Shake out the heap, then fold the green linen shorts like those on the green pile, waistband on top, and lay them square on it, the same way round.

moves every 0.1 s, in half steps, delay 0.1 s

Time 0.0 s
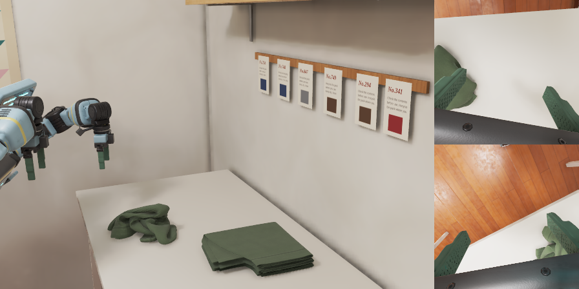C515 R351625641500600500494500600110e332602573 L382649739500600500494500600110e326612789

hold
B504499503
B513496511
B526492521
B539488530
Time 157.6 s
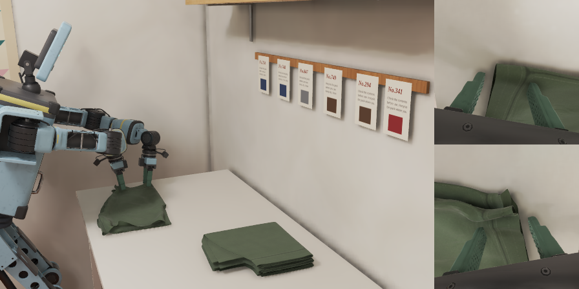C515 R386697798517598494466512593061e391624728 L413697807488598483535488407061e349625843

R502510499 L500510500
R502510499 L500510500
R500510500 L500510500
R500500500 L500500500
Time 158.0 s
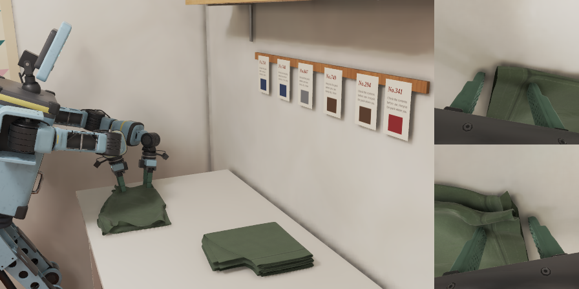C515 R386699798518598493466512593061e391625728 L413699807488598483536488407061e349626842

hold
hold
hold
hold
hold
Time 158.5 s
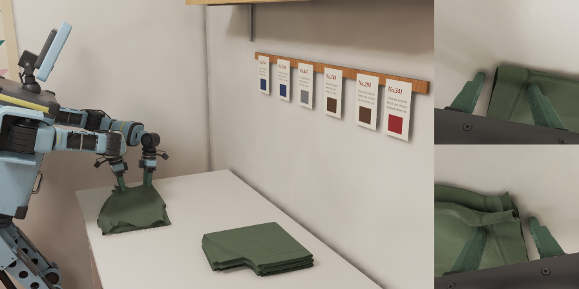C515 R386699798517598493466512593061e391625728 L413699807488598483536488407061e349626842

hold
R498502501 L499502498
R500504500 L499504498
R500506500 L499506498
R502508499501498502493 L499508498500500500493
L500508497
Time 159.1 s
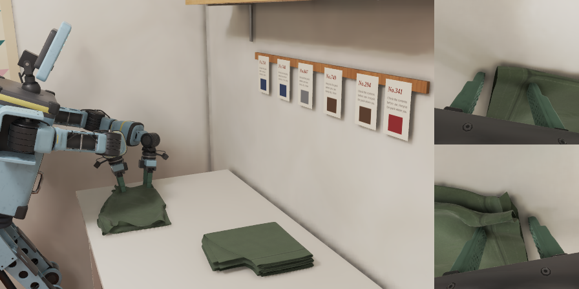C515 R386699798517598494466512593060e390625728 L413699807488598483535488407061e349626842

R503506495497500500488 L501506492498500501492
R503504492 L502506490
R505504490497500500492 L502504490497500500492
R506506489 L502504490
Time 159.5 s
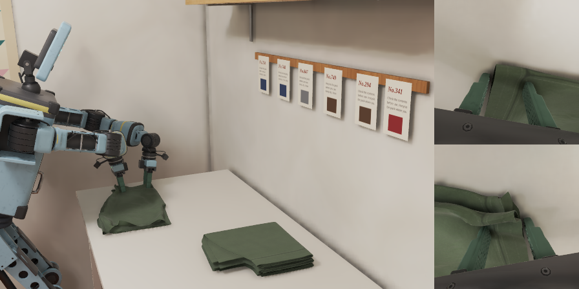C515 R386699798517598495465511593048e391625728 L412699807488598484536489407048e349626842

R505504490497500500493 L502504493500500500493
R505504490 L502504493500500500500
R505504493499500498492 L502504496500500500493
R505504493 L503506495
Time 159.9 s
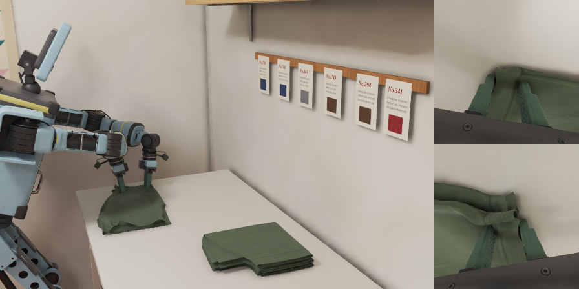C515 R386700797516598494465511593035e392625726 L413699805488598483536488407034e350626841

R503504495500500500492 L502506496500500500492
R503506495 L502506496
R502506496500500500492 L502506499501500502493
R503506495 L500506497
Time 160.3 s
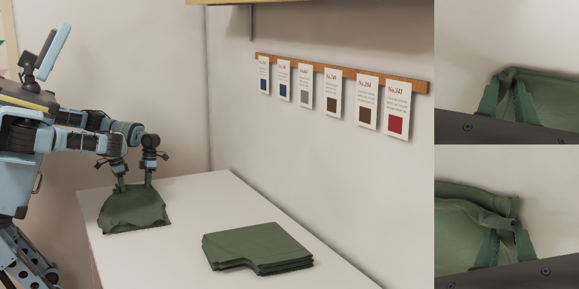C515 R387700795517598494465511593021e393625726 L413699804489598482536487407021e350626841

R503506495498500501492 L502508499501500502492
R502506496 L502506496
R500508494500500500493 L502508496500498500494
R502506493500500500493 L503506497500500500495
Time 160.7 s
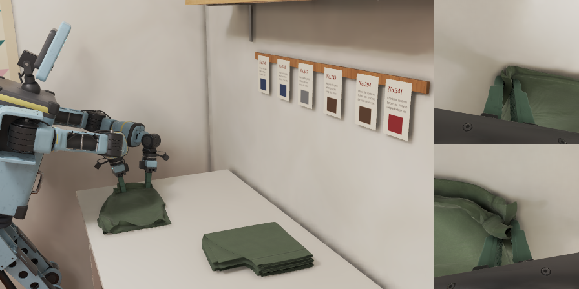C515 R387699795517598494465512593014e393625725 L414699803488598483535488407011e351626840

R502506493498500501494 L503506497
R500506494498500501494
R500506497501500502494
L503506500502498499490
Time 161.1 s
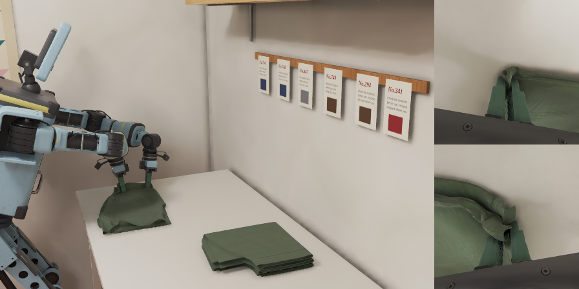C515 R388699794517598493466512593011e394625724 L414699802488598482535488407006e351626840

hold
L503506500500500500500
hold
hold
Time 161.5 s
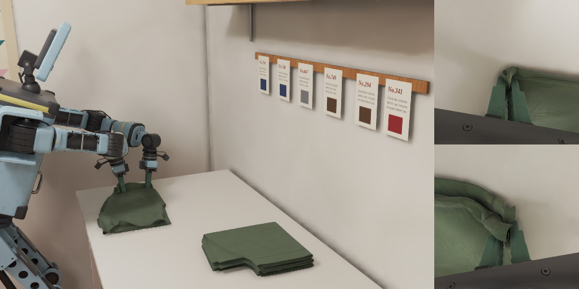C515 R388699794517598494466511593011e394625724 L414699802488598483536488407006e351626840

hold
hold
hold
R500494494498500501500 L503492497
R502478490 L503478495
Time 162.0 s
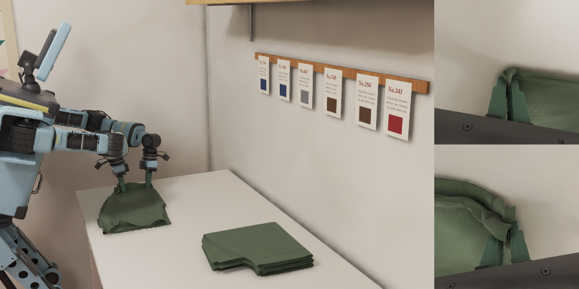C515 R388699794517598494466511593011e394625724 L414699802488598482536488407005e351626840

R504460486 L506460489
R504444483 L507446483
R504440480 L508442479
R506442479497500500500 L507442478
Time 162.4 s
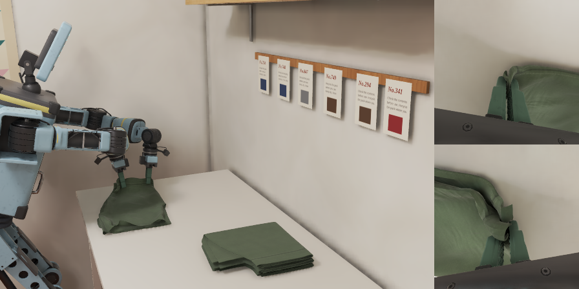C515 R389691791517598494466512593010e398620721 L415691800488598483536488407005e352623840

R507444475 L509446476
R507444472499500498500 L512446474500500497500e513468494
R510446469502500496500 L513448470500498494500
R511448467500500494500 L512448468501498492500
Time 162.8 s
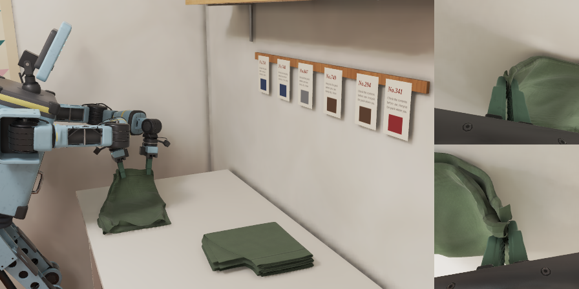C515 R390678786518598493466513593007e403613716 L417678795489598483536488407005e354617839

R511450464501500492500 L514450464499500487500
R512454463501500489500 L515454463498500486500
R511462467502500490500 L513464467499498487500
R507474475500500494500 L511474477499498490500
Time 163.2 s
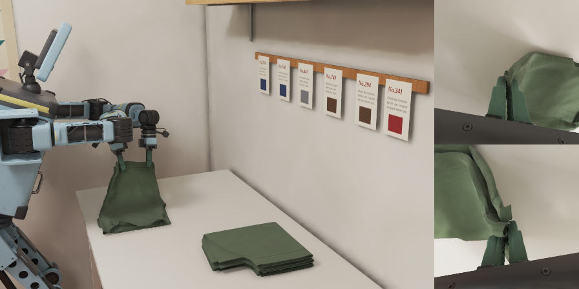C515 R393667778524597494466514593007e407606709 L420667787497598482535485408005e356612838

R504486489500500497500 L506486489
R500496497
hold
hold
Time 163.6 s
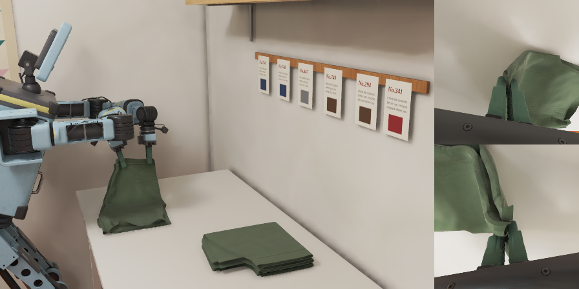C515 R394664775527596495467514593007e408603706 L421663784501598482535483408005e356611837

hold
hold
B500498500
B500494500
L503502500 B500489500
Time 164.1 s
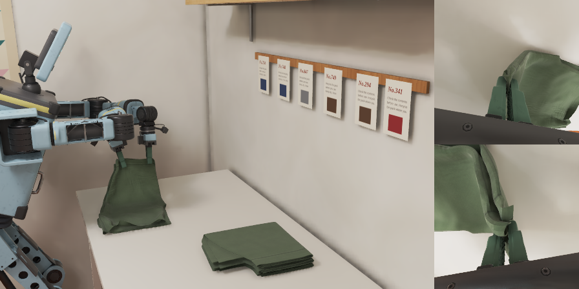C515 R394664774527596495467514593007e409603705 L421663783501598482535483408005e357611837

B500485500
B500481500
B500477500
B500474500
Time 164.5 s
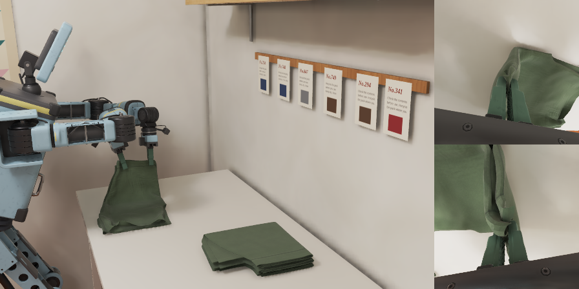C515 R397664767527596495467514593007e411603700 L423663776501598482535483408005e359611831

B500471500
B500468500
B500466501
B500465501
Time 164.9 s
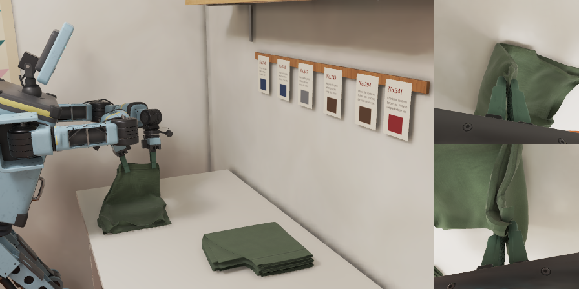C515 R402664755527596495467514593007e415603688 L428663764501598482535483408005e363611819

B500463500
B500463500
B500463500
B500463500
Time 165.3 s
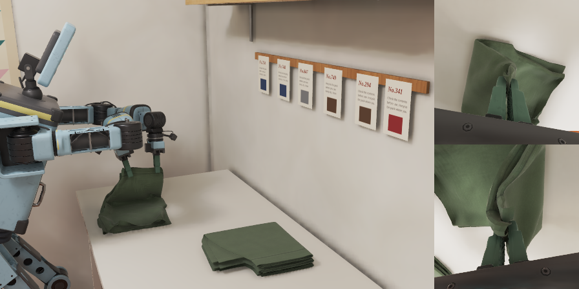C515 R407664740527596495467514593007e421603673 L434663749501598482535483408005e369611805

R498500501 B500464500
B500466500
B500468500
B500470500
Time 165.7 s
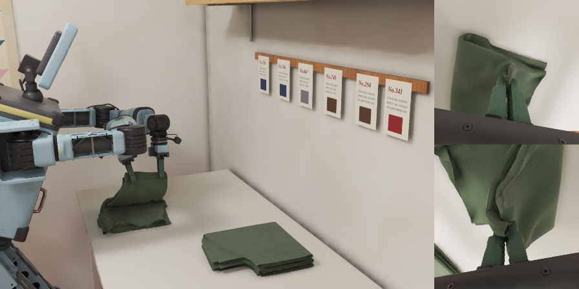C515 R413664725527596495467514593007e426603658 L439663734501598482535483408005e374611790

B500473501
B500476501
B500480500
B500484500
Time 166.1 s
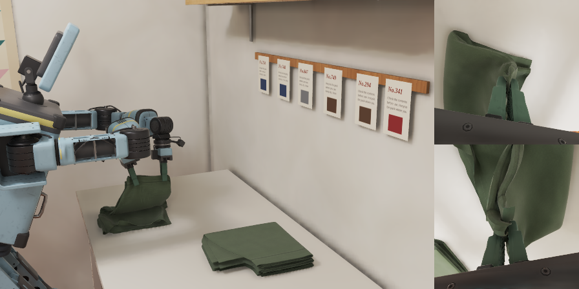C515 R417664714527596496466514593007e431603647 L443663724501598482535483408005e378611778

B500488500
B500492500
hold
hold
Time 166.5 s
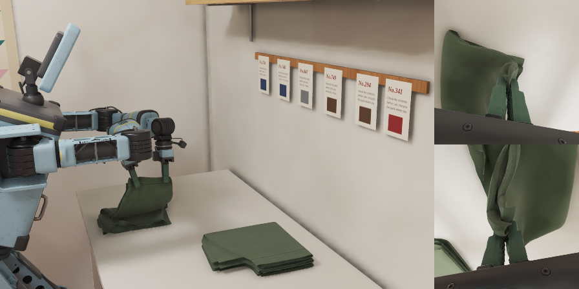C515 R419664710527596496467514593007e433603642 L445663719501598482535483408005e381611773

hold
R500500500 L500500500500500500500
hold
hold
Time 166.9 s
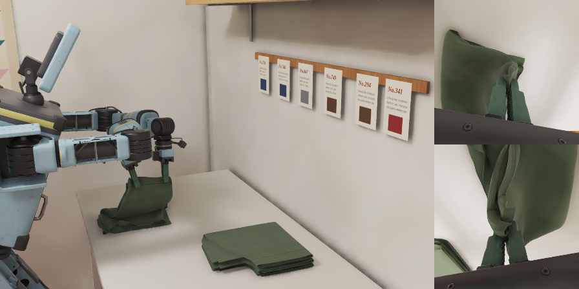C515 R419664710527596495466514593007e433603642 L445663719501598482535483408005e381610773

hold
hold
R502506493504500502500 L503508492504500502500
R507512481511498504500 L508514482508500503500
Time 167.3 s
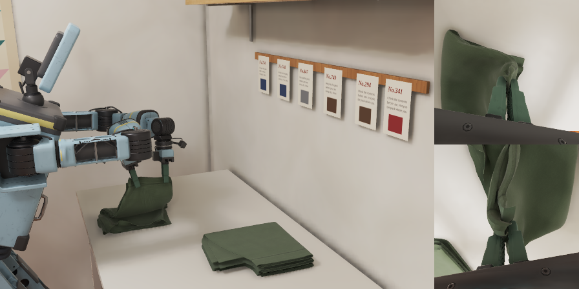C515 R419664710527596496466514593007e433603641 L445663719501598482535483408005e381610773

R513520470517498507500 L512520471514500504500
R515528463519498507500 L514526464517500504500
R514532464519498507500 L515532463517502504500
R512532465519498507500 L514534464515502505500
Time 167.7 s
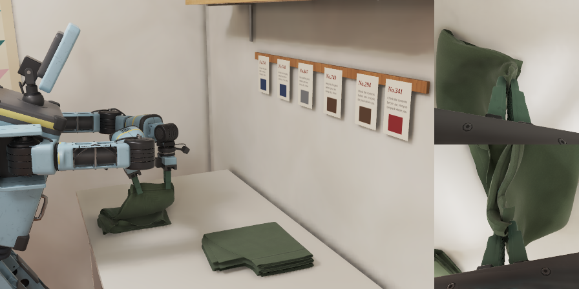C515 R421669703523597508465500594007e437607629 L447668713497600493536494407005e386611764

R511532467519498507500 L512536468512500505500
R510536469519498507500 L510536469511500504500
R510538472517498507500 L510538472510500502500
R509540474515498505500 L510540475508500501500
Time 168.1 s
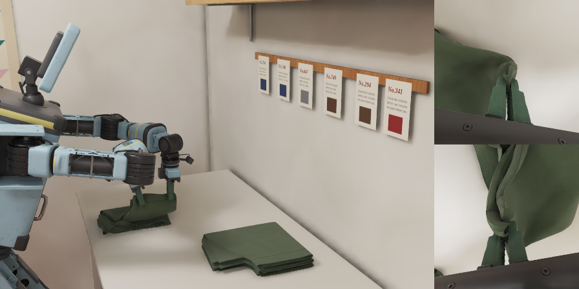C515 R424677697517596523464485592007e438614613 L450676706493600502535504406005e390613750

R509542476515498505500 L509544476507500502500
R509544476515498505500 L509544476507500502500
R509546476514498504500 L509546476507500502500
R507548481512498505500 L507548481
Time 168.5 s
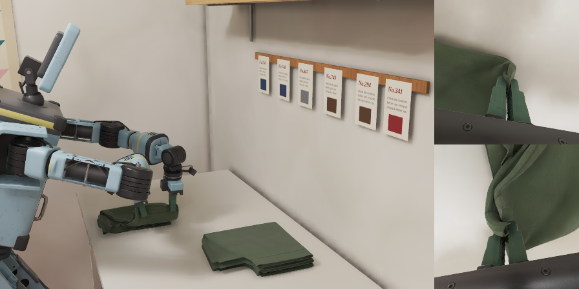C515 R426686691513593533463473589007e436620600 L452686700491599507535510407005e392618739

R507540486510498505500 L504540486503502500500
R503528492507500502500 L503528492
R502514496 L503516495
hold
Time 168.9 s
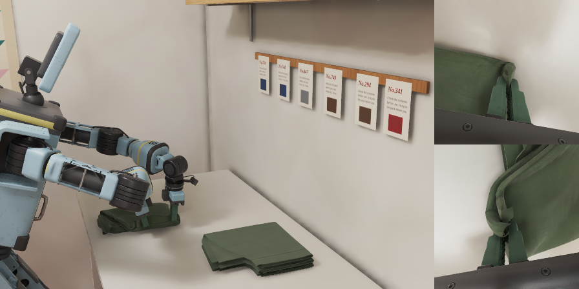C515 R427694689510591540463467587007e434626593 L453694697491599509534512407005e392622729

R500502500
hold
hold
hold
R500500500500500500515 L500500500500500500517
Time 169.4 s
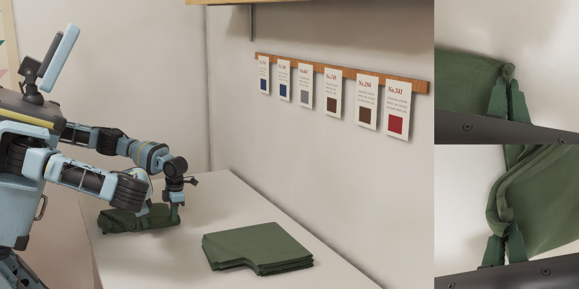C515 R427694689511591540463467587007e433626592 L453694697491599509534512407005e392622729

hold
hold
hold
R503500492499500498500 L502500493496500498500
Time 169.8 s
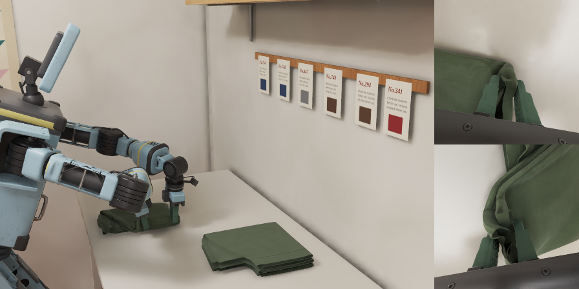C515 R427694689511591539463467587022e433626592 L453694697491599509534512407022e392623729

R508500479493500498500 L508502479490500495500
R514500464489500496500 L514502464482498492500
R519498452483502493500 L517500450475498490500e500500503
R517498450481502493505 L517498453474500488506
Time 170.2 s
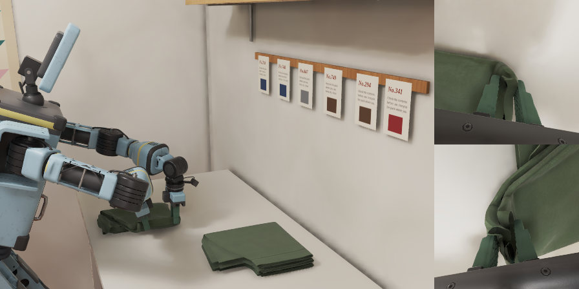C515 R429694684512593535463471588022e433625590 L455694693494600502535504406022e392623729

R515496460481502493500 L515496463475500487500
R508486469482502495503 L510488475477498489508
R498464480480502496500 L505466485479498489500
R491446487482502497503e514458522 L502446490485500489503
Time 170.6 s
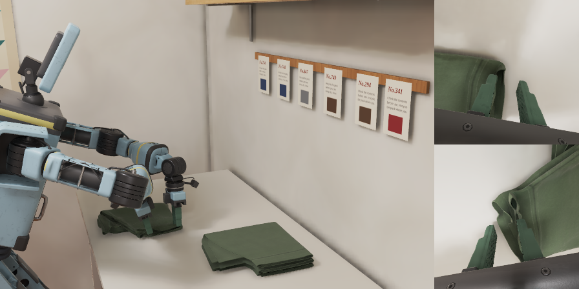C515 R432693675518596522463486592030e434621589 L458693684503599483535483408030e391624733

R485434489486502502500 L500434494489500491500
R482434495490502504505 L497434503495500494505
R477440507494500505500 L493440514
R470448521498498507506 L490448528501500502506
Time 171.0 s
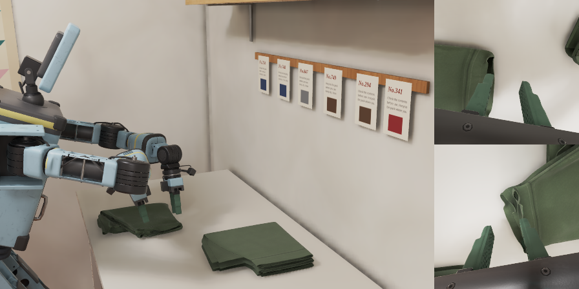C515 R429679673518598511464496593038e436612592 L458679684510596475534473410038e391620744

R467452535498498507500 L486450542504500505500e495468539
R463454546498500507505 L480454553505500503505e493464549
R458456553499500508500 L478458560507500502500e488470553
R457464557501500510505 L475464565508500503505
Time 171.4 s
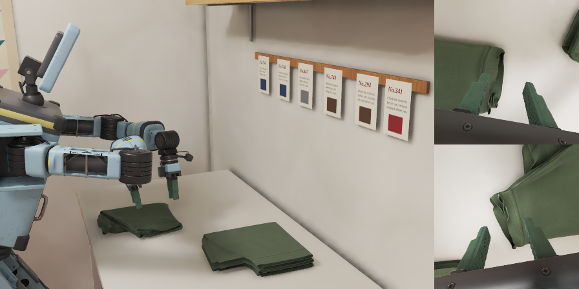C515 R422668679513599510464495593049e438607601 L455668692509597478534476409049e390613753

R458470558499500508500 L476468564507500505500
R458476558499500508500 L476476564507500505500
R461482556499500511500 L476484561505500503500
R463488554499500511504 L478486560507500502504
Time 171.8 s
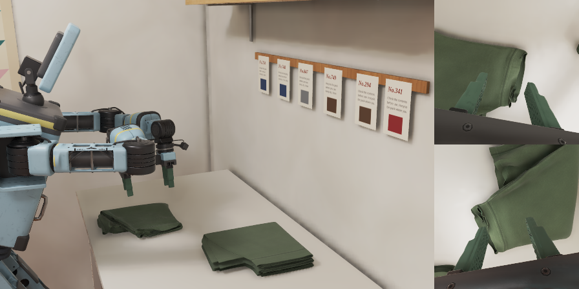C515 R412661692506599509464493593054e439605615 L449661706507598483535482408054e386609764

R461492553501500510500 L478490560508500503500
R460492554502500511500 L478492560508500503500e478484538
R461494556501498513500 L476494561507500505500e475484538
R461496558501498513500 L476494564507500505500
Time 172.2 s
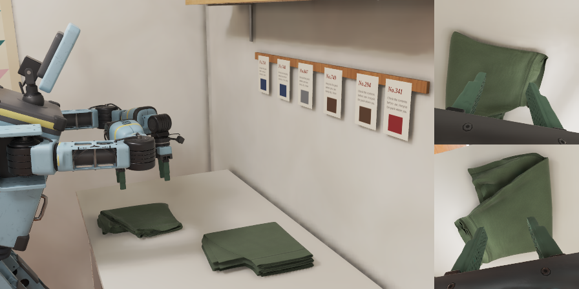C515 R404659704497600509465490593058e437606628 L444659719505599489535488407058e381607773

R461496561501500513500 L476496566508500503500
R464496553502500511503 L476498558507500502503
R473498542502500509500 L481498546505500503500
R483500526500500506500 L490500528504500502500
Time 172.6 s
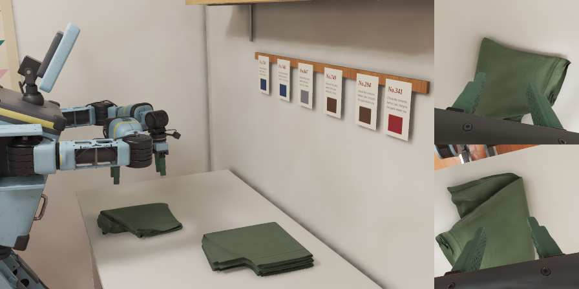C515 R395658716488599509465487593059e433608640 L439658733503600494536493407058e375605782

R494500511500500503500 L496500511
hold
hold
hold
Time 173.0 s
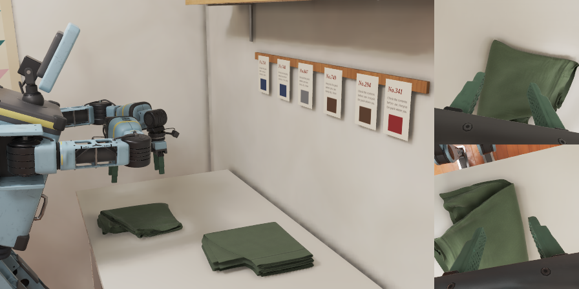C515 R393658720485598509466486593061e432608644 L437658737502600496536495407061e373605783

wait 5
L500500497
hold
L500500500
hold
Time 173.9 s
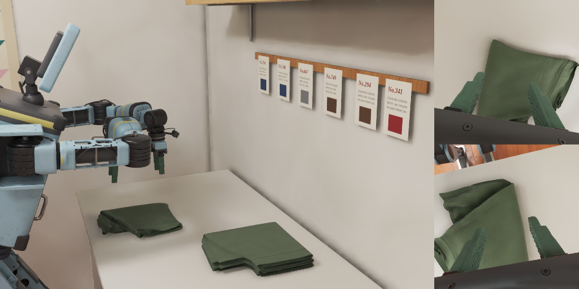C515 R393658720485598509466486593061e432608644 L437658736502600496536495407061e373605783

hold
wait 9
R497514503496500498500 L498516501497500500500
R493532504492500497500 L498532504
R490550506486498493500 L497550508496500498500
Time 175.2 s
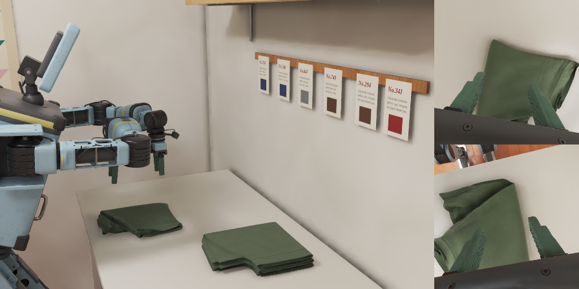C515 R393660720486599507466488593061e431609644 L437660736502600495536494407061e373606784

R489562509484498490503 L497562508492500497503e485528513
R488568511482500489500 L497570508492502497500
R488568511481500490500 L497568508492502497500
R487566509482500492500 L497566508492500497500
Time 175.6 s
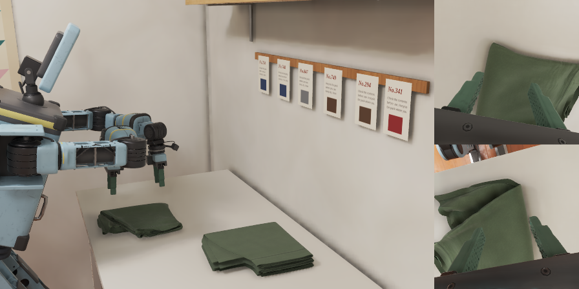C515 R390674722493600495465502594064e426613653 L437674738504599489535489407064e370612786

R487564509484500490500 L495564510492500497500
R491552508488498492500 L495554507495500497500
R494538505490498495503 L497538505496500498503
R497520503495500497500 L500520503
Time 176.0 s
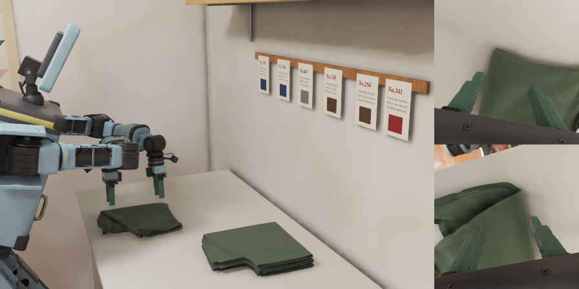C515 R388686724499599483464515592064e419618662 L436687740506599484534483408064e367620787

L500506500
hold
hold
hold
hold
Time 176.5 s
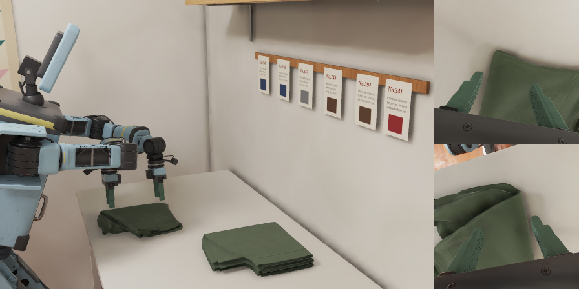C515 R387688724500598482465517592067e417619664 L436688740506598483534482408067e366622787

R502502499 L500502500
R503506500 L502506499
R504510502 L502510499
R504510502 L500510500
R503510500 L500510503502498499500
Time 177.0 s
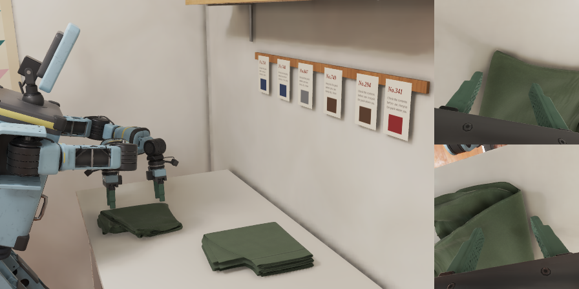C515 R388689724500598482465517592067e417619664 L436690740506598483534482408067e366622787

R503510500 L501510502
R503510500 L500510500
R501510502 L500510500
R501512502 L500510500
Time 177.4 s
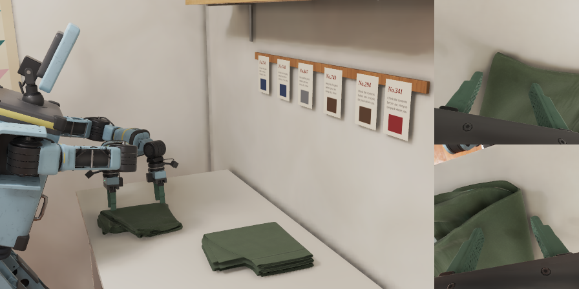C515 R389692724500598482465517592067e416621664 L436692740506599484535483408067e366623787

R500512500 L500510500
R500510500 L500512500
R500510500 L500512500
R500510500 L500510500
